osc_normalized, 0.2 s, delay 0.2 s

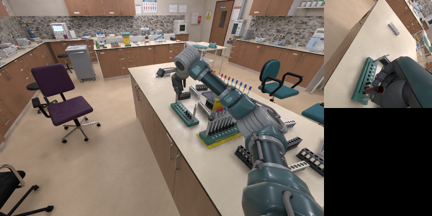R 609 -407 328, -5 -20 -98, 97 -23 0, 6, tips 16 38 124, 21 59 123, 4 59 121, -12 68 122, -28 71 109. Base. Head -29 35. Camera 132 -48 655, 71 -39 -58, -48 -88 0

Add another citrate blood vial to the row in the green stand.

[0.002, -0.004, -0.002, 0.000, 0.000, 0.000, 1.00, 0.000, 0.000, 0.000, 0.000, 0.000, 0.000, 0.000, 0.000, 0.000, 0.000, 0.000, 0.000, 0.000, 0.000, 0.000, 0.209, 0.011, -0.029, 0.000, 0.000]
